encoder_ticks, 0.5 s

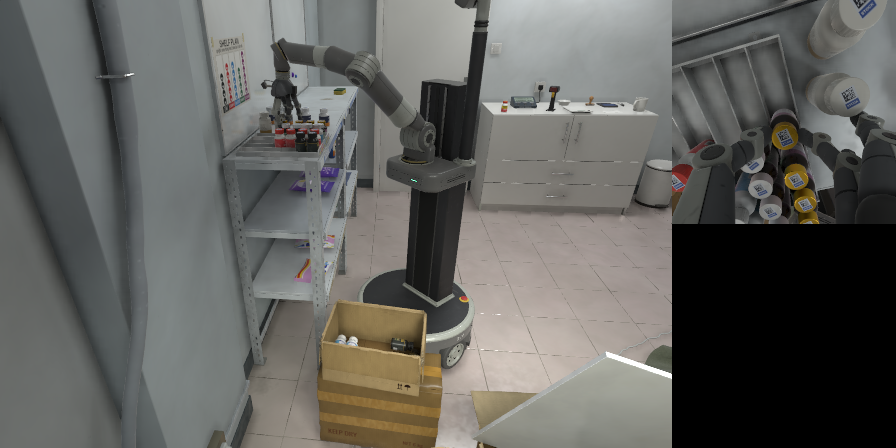R joints -1 44 -85 81 11 107 39, 445 -432 1176, 4 -7 -100, -88 -47 0, 30, tips 0 -27 176, 30 95 176, 0 26 178, -30 95 176. Torso joints 740. Base. Camera 1325 1140 1577, -53 -72 -46, -80 60 -3
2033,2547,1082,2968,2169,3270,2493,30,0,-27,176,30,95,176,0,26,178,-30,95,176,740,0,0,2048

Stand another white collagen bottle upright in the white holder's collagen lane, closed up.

2033,2546,1082,2968,2169,3270,2493,41,0,-32,176,30,97,175,0,32,178,-30,97,175,740,0,0,2048
